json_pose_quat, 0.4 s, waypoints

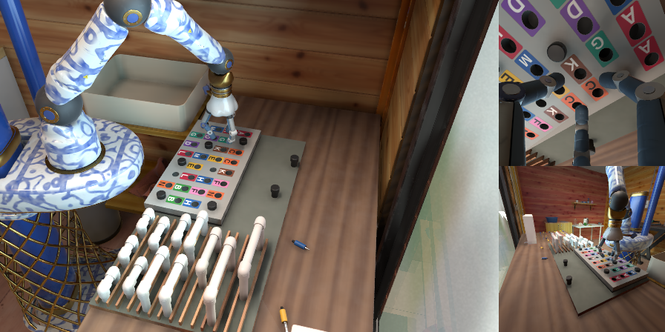R 460 154 100, 0 0 -100, 100 8 0, 47, tips 0 -31 146, 27 16 146, -27 15 146. Base. Camera 540 -947 920, 0 76 -65, 100 0 1
{"arm": {"position": [0.460, 0.154, 0.100], "rotation": [0.001, 0.678, 0.735, -0.001], "gripper": 0.047, "thumb": [0.000, -0.031, 0.146], "index": [0.027, 0.016, 0.146], "middle": [-0.027, 0.015, 0.146]}, "base": [0.000, 0.000, 0.000]}

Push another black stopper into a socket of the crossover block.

{"arm": {"position": [0.603, 0.124, 0.107], "gripper": 0.048, "thumb": [0.000, -0.032, 0.147], "index": [0.028, 0.016, 0.147]}}
